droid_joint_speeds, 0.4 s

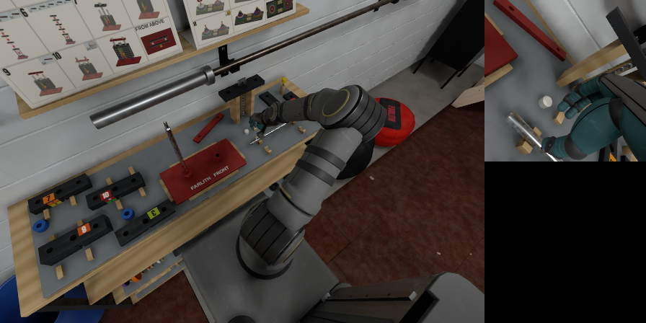R joints 82 51 44 107 -28 7 -33, 446 -280 99, 1 -9 -100, 100 1 1, 36, tips 12 15 105, 18 63 105, 3 64 105. Torso joints 588. Base. Head -36 57. Camera -3 118 786, 44 -32 -84, -58 -81 0

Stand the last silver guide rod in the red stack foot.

[0.10, 0.15, 0.10, -0.18, 0.01, 0.21, -0.08, 0.55, 0.000, 0.000, 0.000, 0.000, 0.000, 0.000, 0.000, 0.000, 0.000, 0.000, 0.000, 0.000, 0.000, 0.00, 0.00]
